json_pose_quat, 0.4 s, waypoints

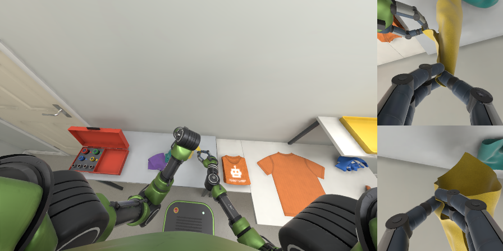R 476 -45 136, 74 53 -42, -60 80 -6, 0, tips 0 -7 145, 12 1 147, -12 2 147. L 475 31 326, 41 -26 -87, 47 88 -5, 0, tips 0 5 145, 12 -3 147, -12 -3 147. Base. Camera 105 5 951, 59 5 -81, 8 -100 0
{"right": {"position": [0.476, -0.045, 0.136], "rotation": [0.517, -0.284, 0.794, 0.147], "gripper": 0.000, "thumb": [0.000, -0.007, 0.145], "index": [0.012, 0.001, 0.147], "middle": [-0.012, 0.002, 0.147]}, "left": {"position": [0.475, 0.031, 0.326], "rotation": [0.239, 0.227, 0.941, -0.082], "gripper": 0.000, "thumb": [0.000, 0.005, 0.145], "index": [0.012, -0.003, 0.147], "middle": [-0.012, -0.003, 0.147]}, "base": [0.000, 0.000, 0.000]}

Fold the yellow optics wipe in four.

{"right": {"position": [0.467, -0.066, 0.154], "rotation": [0.448, -0.355, 0.810, 0.131], "thumb": [0.000, 0.014, 0.134], "index": [0.012, -0.016, 0.137], "middle": [-0.012, -0.016, 0.138]}, "left": {"position": [0.469, 0.041, 0.320], "rotation": [0.213, 0.299, 0.928, -0.067], "thumb": [0.000, -0.017, 0.133], "index": [0.012, 0.013, 0.138], "middle": [-0.012, 0.017, 0.137]}}
